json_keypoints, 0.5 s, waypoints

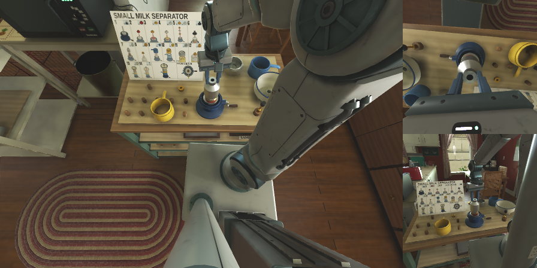R 395 130 216, -1 -1 -100, -20 98 -1, 32. Base. Head 3 69. Camera -21 153 678, 36 2 -93, 5 -100 0
{"arm": {"points": [395.8, 131.0, 335.7, 400.5, 104.4, 215.9, 389.8, 155.7, 215.6]}, "base": [0.0, 0.0, 0.000], "head": [0.053, 1.201]}

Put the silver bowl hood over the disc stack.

{"arm": {"points": [396.2, 131.2, 303.2, 402.4, 98.7, 183.4, 388.7, 161.6, 182.9]}}
